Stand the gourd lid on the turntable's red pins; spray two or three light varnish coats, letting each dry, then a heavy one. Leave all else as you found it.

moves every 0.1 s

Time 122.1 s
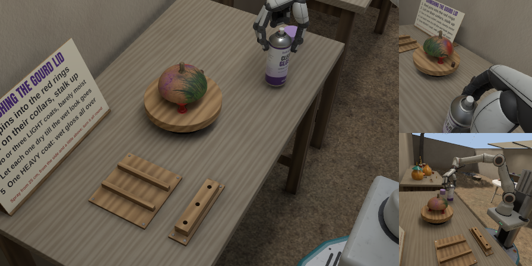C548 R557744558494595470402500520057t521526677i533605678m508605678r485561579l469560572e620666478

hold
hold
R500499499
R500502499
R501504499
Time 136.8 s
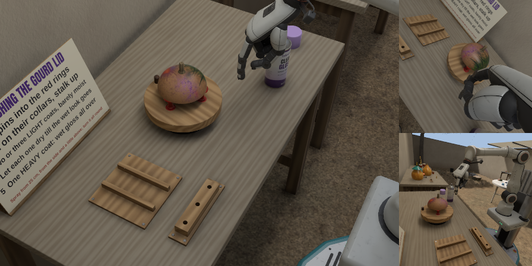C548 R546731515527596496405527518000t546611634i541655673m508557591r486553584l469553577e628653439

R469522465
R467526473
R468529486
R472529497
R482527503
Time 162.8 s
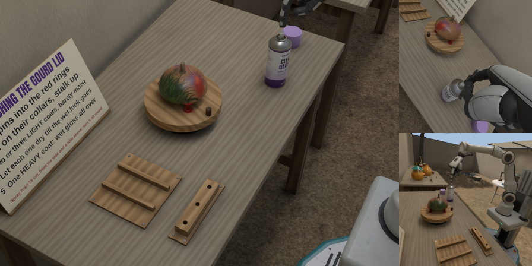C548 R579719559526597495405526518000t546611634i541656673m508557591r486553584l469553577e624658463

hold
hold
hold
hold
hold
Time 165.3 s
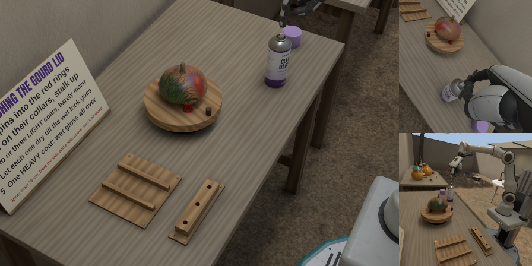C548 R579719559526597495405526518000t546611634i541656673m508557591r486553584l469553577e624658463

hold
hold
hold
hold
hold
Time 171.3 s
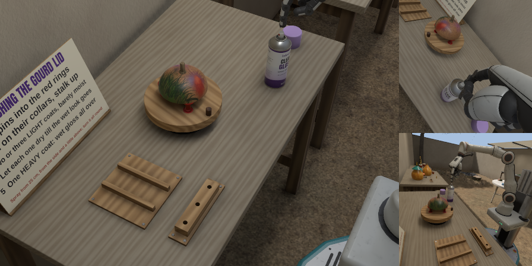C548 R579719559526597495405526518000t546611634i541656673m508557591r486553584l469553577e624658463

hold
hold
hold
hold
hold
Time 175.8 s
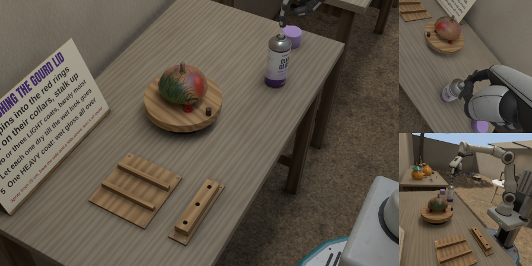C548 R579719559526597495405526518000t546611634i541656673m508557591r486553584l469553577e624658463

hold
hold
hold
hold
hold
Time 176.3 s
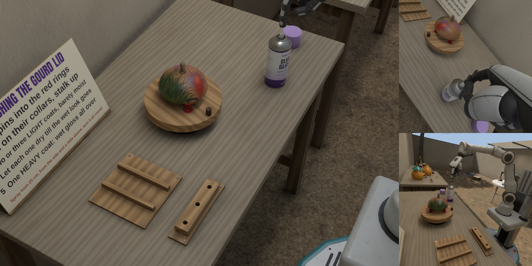C548 R579719559526597495405526518000t546611634i541656673m508557591r486553584l469553577e624658463

hold
hold
hold
hold
hold
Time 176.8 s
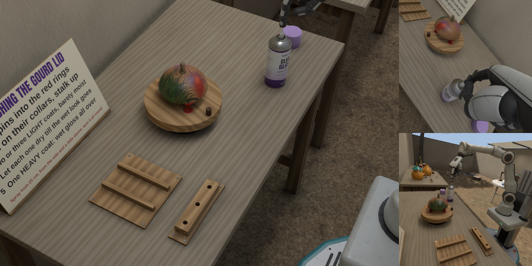C548 R579719559526597495405526518000t546611634i541656673m508557591r486553584l469553577e624658463

hold
hold
hold
hold
hold
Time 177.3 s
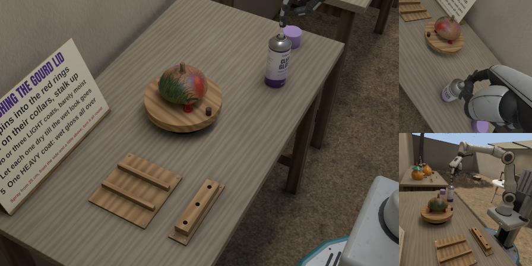C548 R579719559526597495405526518000t546611634i541656673m508557591r486553584l469553577e624658463

hold
hold
hold
hold
hold
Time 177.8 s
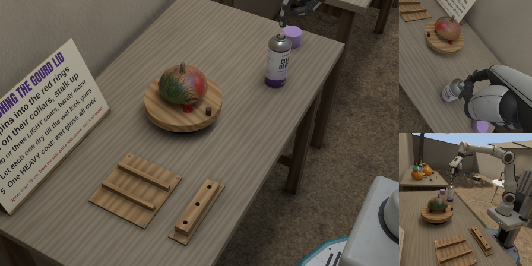C548 R579719559526597495405526518000t546611634i541656673m508557591r486553584l469553577e624658463

hold
hold
hold
hold
hold
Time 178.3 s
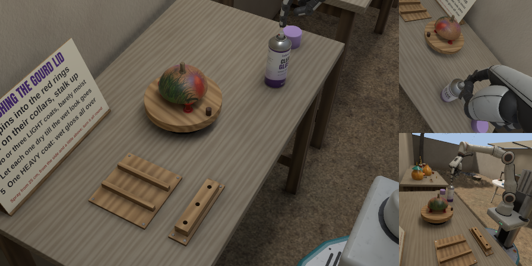C548 R579719559526597495405526518000t546611634i541656673m508557591r486553584l469553577e624658463

hold
hold
hold
hold
hold
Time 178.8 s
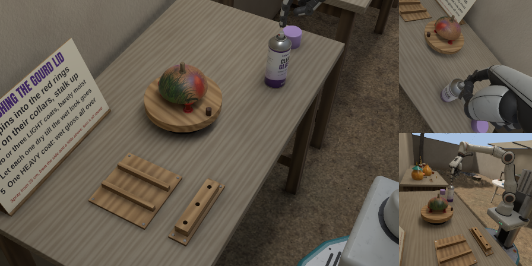C548 R579719559526597495405526518000t546611634i541656673m508557591r486553584l469553577e624658463

hold
hold
hold
hold
hold
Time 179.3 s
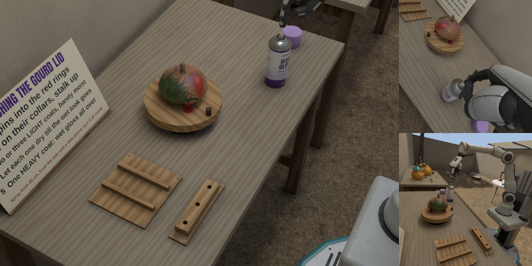C548 R579719559526597495405526518000t546611634i541656673m508557591r486553584l469553577e624658463

hold
hold
hold
hold
hold
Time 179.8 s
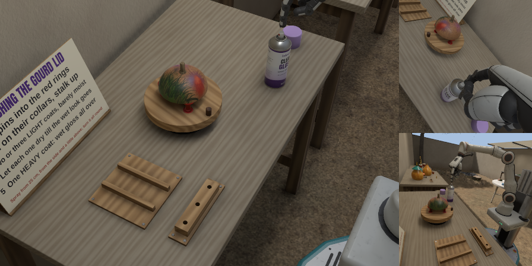C548 R579719559526597495405526518000t546611634i541656673m508557591r486553584l469553577e624658463

hold
hold
hold
hold
hold
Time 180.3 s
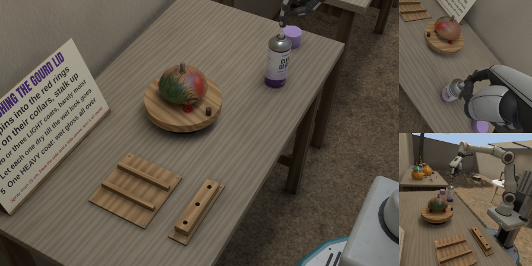C548 R579719559526597495405526518000t546611634i541656673m508557591r486553584l469553577e624658463

hold
hold
hold
hold
hold
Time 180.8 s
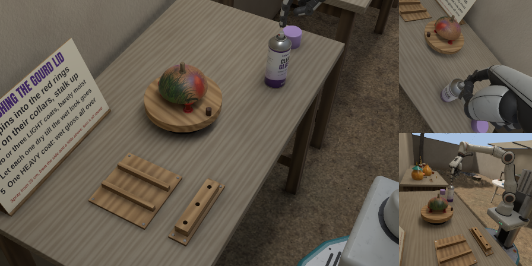C548 R579719559526597495405526518000t546611634i541656673m508557591r486553584l469553577e624658463

hold
hold
hold
hold
hold
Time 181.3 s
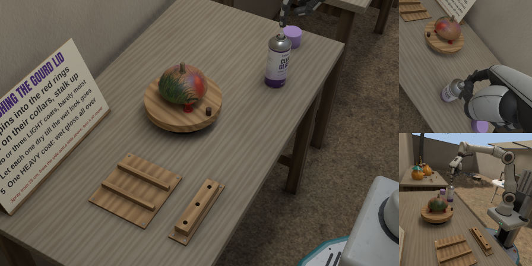C548 R579719559526597495405526518000t546611634i541656673m508557591r486553584l469553577e624658463

hold
hold
hold
hold
hold
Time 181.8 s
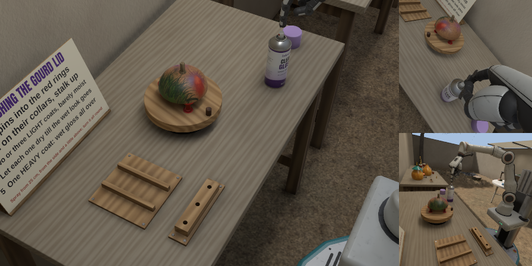C548 R579719559526597495405526518000t546611634i541656673m508557591r486553584l469553577e624658463

hold
hold
hold
hold
hold
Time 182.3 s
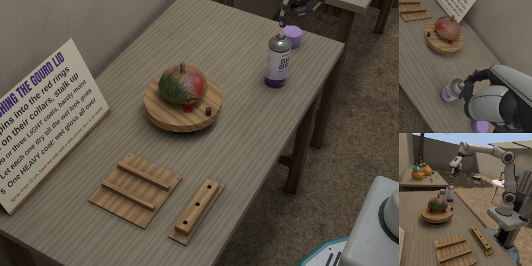C548 R579719559526597495405526518000t546611634i541656673m508557591r486553584l469553577e624658463

hold
hold
hold
hold
hold
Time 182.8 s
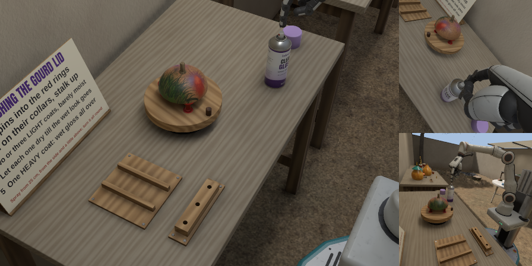C548 R579719559526597495405526518000t546611634i541656673m508557591r486553584l469553577e624658463

hold
hold
hold
hold
hold
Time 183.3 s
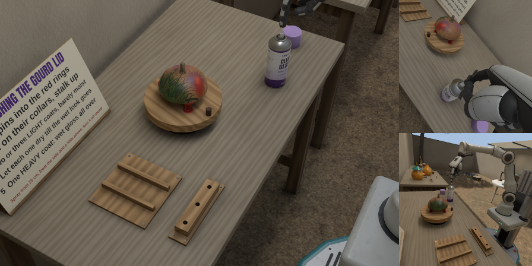C548 R579719559526597495405526518000t546611634i541656673m508557591r486553584l469553577e624658463

hold
hold
hold
hold
hold
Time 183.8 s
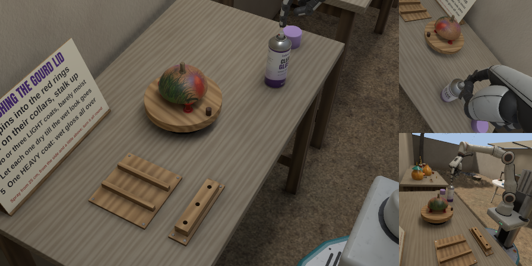C548 R579719559526597495405526518000t546611634i541656673m508557591r486553584l469553577e624658463

hold
hold
hold
hold
hold
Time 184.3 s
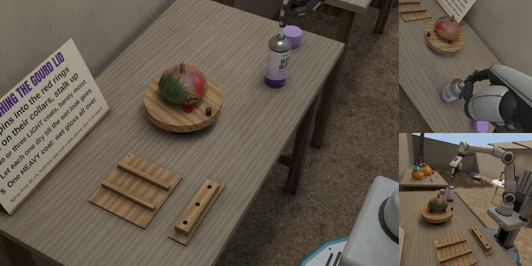C548 R579719559526597495405526518000t546611634i541656673m508557591r486553584l469553577e624658463

hold
hold
hold
hold
hold
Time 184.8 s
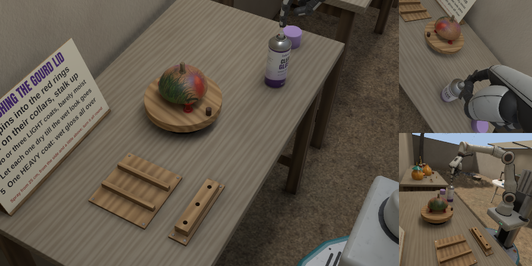C548 R579719559526597495405526518000t546611634i541656673m508557591r486553584l469553577e624658463

hold
hold
hold
hold
hold
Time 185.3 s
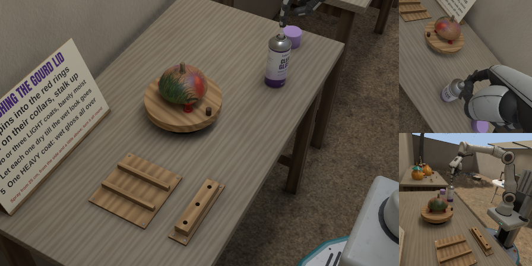C548 R579719559526597495405526518000t546611634i541656673m508557591r486553584l469553577e624658463

hold
hold
hold
hold
hold
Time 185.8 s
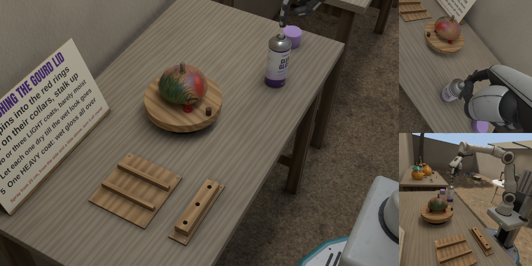C548 R579719559526597495405526518000t546611634i541656673m508557591r486553584l469553577e624658463

hold
hold
hold
hold
hold
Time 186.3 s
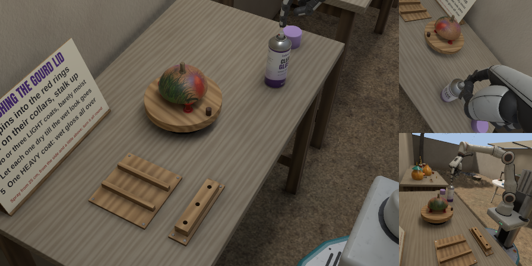C548 R579719559526597495405526518000t546611634i541656673m508557591r486553584l469553577e624658463

hold
hold
hold
hold
hold
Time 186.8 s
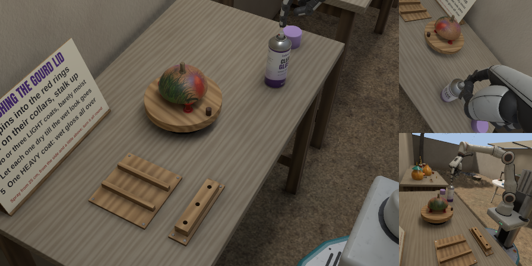C548 R579719559526597495405526518000t546611634i541656673m508557591r486553584l469553577e624658463

hold
hold
hold
hold
hold
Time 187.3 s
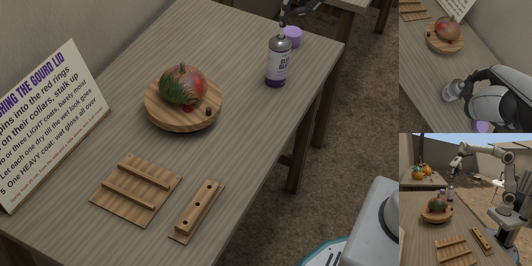C548 R579719559526597495405526518000t546611634i541656673m508557591r486553584l469553577e624658463

hold
hold
hold
hold
hold
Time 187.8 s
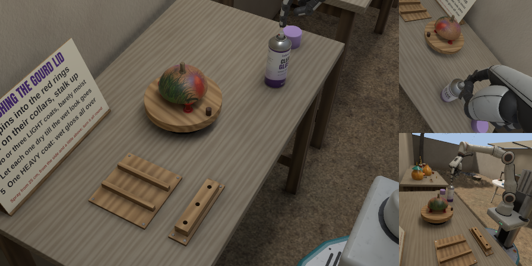C548 R579719559526597495405526518000t546611634i541656673m508557591r486553584l469553577e624658463

hold
hold
hold
hold
hold
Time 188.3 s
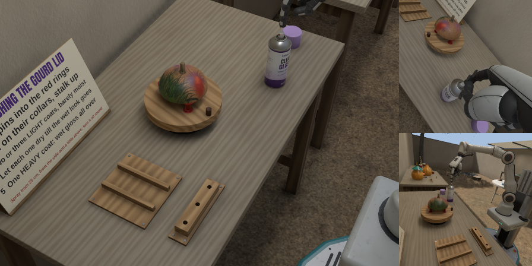C548 R579719559526597495405526518000t546611634i541656673m508557591r486553584l469553577e624658463

hold
hold
hold
hold
hold
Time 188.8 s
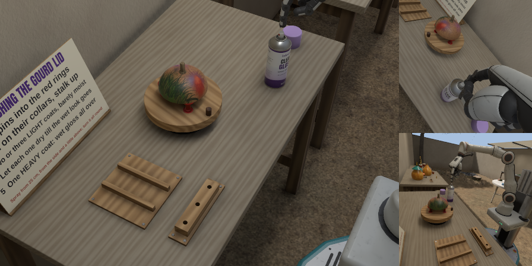C548 R579719559526597495405526518000t546611634i541656673m508557591r486553584l469553577e624658463

hold
hold
hold
hold
hold
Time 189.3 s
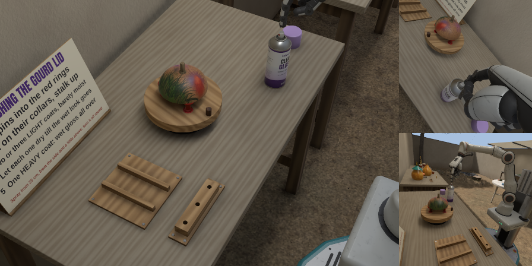C548 R579719559526597495405526518000t546611634i541656673m508557591r486553584l469553577e624658463

hold
hold
hold
hold
hold
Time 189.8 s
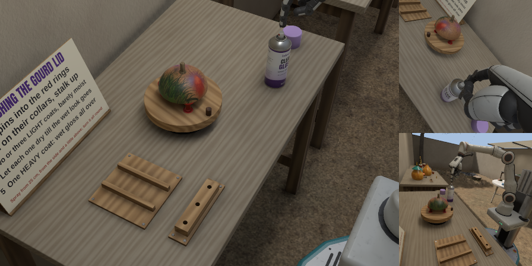C548 R579719559526597495405526518000t546611634i541656673m508557591r486553584l469553577e624658463

hold
hold
hold
hold
hold
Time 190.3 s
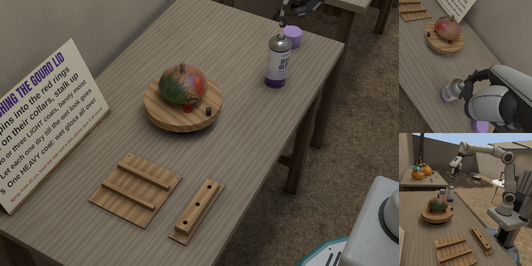C548 R579719559526597495405526518000t546611634i541656673m508557591r486553584l469553577e624658463

hold
hold
hold
hold
hold
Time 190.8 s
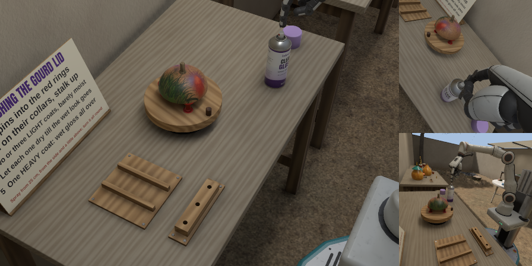C548 R579719559526597495405526518000t546611634i541656673m508557591r486553584l469553577e624658463

hold
hold
hold
hold
hold
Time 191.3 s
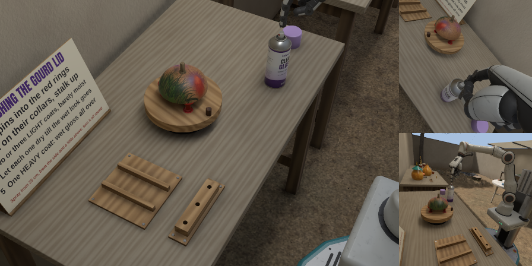C548 R579719559526597495405526518000t546611634i541656673m508557591r486553584l469553577e624658463

hold
hold
hold
hold
hold
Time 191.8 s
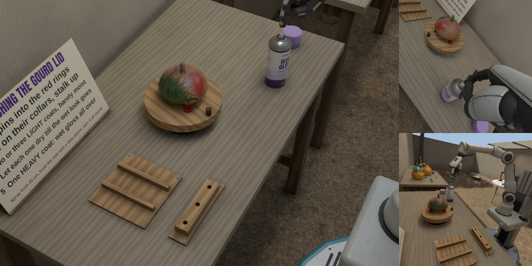C548 R579719559526597495405526518000t546611634i541656673m508557591r486553584l469553577e624658463

hold
hold
hold
hold
hold
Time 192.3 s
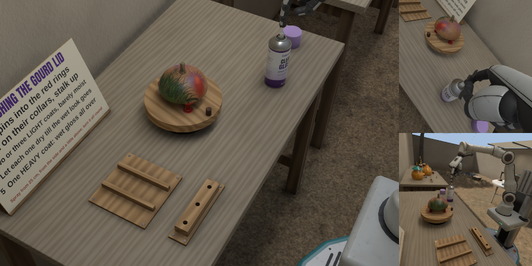C548 R579719559526597495405526518000t546611634i541656673m508557591r486553584l469553577e624658463

hold
hold
hold
hold
hold
